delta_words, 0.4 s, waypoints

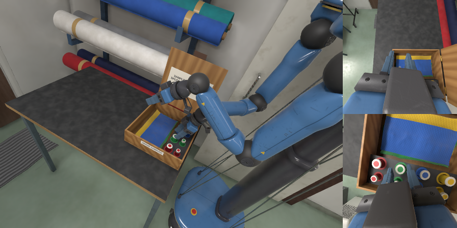R 183 643 562, -43 90 2, 4 -1 100, 38. L 19 435 544, -61 72 33, 55 9 83, 32. Base. Camera 753, 15 67 73, 97 -22 0

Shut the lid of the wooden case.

R right 14 up 11 away 8 tipaway 0 L right 3 up 3 away 4 tipaway 0 B500500500
